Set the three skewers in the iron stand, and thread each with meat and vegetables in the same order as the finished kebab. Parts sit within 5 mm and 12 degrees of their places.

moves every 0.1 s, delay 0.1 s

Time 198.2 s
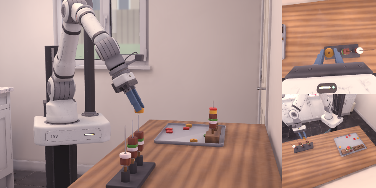C507 R498559590548587489477500403031e431470670

R500513500
R500518500
R499523500
R499525500
R500523500
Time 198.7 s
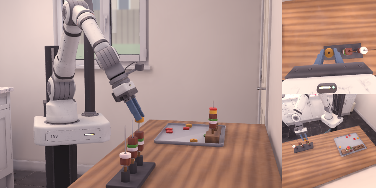C507 R498568590548587489477500403031e432473667

R500516500
R500511501
hold
hold
R500501500500500500500
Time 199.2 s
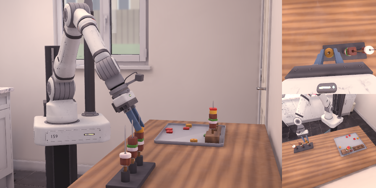C507 R498574590548587488477500403031e433474665

hold
R500501501500500500515
hold
hold
R500501500
hold
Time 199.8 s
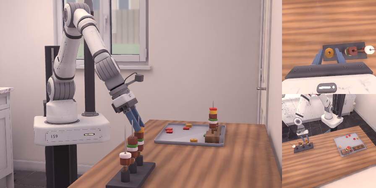C507 R498575590549587488477500403046e433474665

hold
R499499500
R494496501
R486493504
R476487508
R473484513500498500500
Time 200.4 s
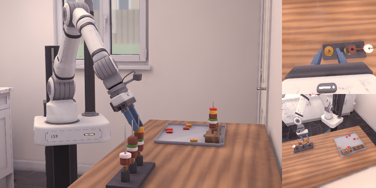C507 R495573591549587488477500403046e430471668

R488486526500493500500
R508493539500488500500
R526500546500485500500
R533503545501485500500
R536506544501485500500
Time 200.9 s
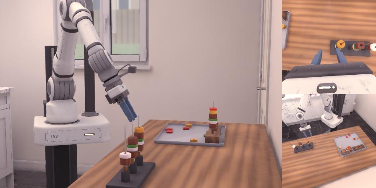C507 R496569607550586496494499400046e430466677

R537507543500485500500
R536509543500484500500
R535510543500484500500
R535512542501485500500
R535513542501485500500
